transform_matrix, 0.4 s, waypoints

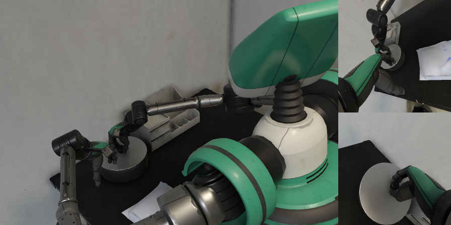R 640 118 821, -1 1 -100, 97 25 -1, 15, tips 15 33 123, 24 63 125, 6 62 125, -10 43 56, -22 42 51. L 495 263 915, -1 0 -100, -51 86 0, 83, tips 15 3 125, 24 -95 125, 6 -96 125, -10 -40 66, -21 -40 59. Base. Camera -272 590 1679, 64 -50 -57, -65 -75 -7
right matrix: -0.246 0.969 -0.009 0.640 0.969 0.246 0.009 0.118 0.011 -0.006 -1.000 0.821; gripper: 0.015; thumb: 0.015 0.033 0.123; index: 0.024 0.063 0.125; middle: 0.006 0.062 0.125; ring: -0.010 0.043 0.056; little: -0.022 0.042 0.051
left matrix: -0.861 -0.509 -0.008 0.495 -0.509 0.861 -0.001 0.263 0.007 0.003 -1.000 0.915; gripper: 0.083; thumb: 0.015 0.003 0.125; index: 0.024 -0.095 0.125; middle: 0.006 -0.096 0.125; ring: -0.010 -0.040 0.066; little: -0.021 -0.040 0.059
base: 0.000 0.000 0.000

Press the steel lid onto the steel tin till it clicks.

right matrix: -0.245 0.969 -0.010 0.640 0.969 0.245 0.006 0.118 0.009 -0.008 -1.000 0.829; gripper: 0.020; thumb: 0.015 0.029 0.124; index: 0.024 0.066 0.125; middle: 0.006 0.065 0.125; ring: -0.011 0.042 0.056
left thumb: 0.015 0.002 0.125; index: 0.024 -0.096 0.125; middle: 0.006 -0.096 0.126
